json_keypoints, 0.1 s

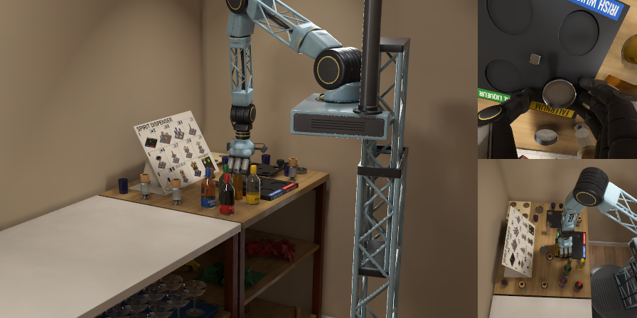R 489 -298 42, 1 3 -100, 1 100 3, 86, tips 0 -55 175, 30 49 178, 0 54 178, -30 49 178. Base. Camera -310 2367 827, 28 -93 -24, -96 -29 1
{"arm": {"points": [488.3, -301.3, 161.9, 488.5, -350.7, 40.5, 489.8, -245.1, 43.5], "thumb": [0.0, -55.3, 175.5], "index": [30.3, 48.6, 178.2], "middle": [0.0, 53.8, 178.3], "ring": [-30.3, 48.6, 178.2]}, "base": [0.0, 0.0, 0.000]}

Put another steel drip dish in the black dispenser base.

{"arm": {"points": [488.3, -301.4, 173.7, 487.8, -347.8, 52.4, 490.7, -248.2, 55.2], "thumb": [0.0, -51.5, 175.3], "index": [30.3, 48.3, 178.6], "middle": [0.0, 50.8, 178.3], "ring": [-30.3, 48.4, 178.5]}}
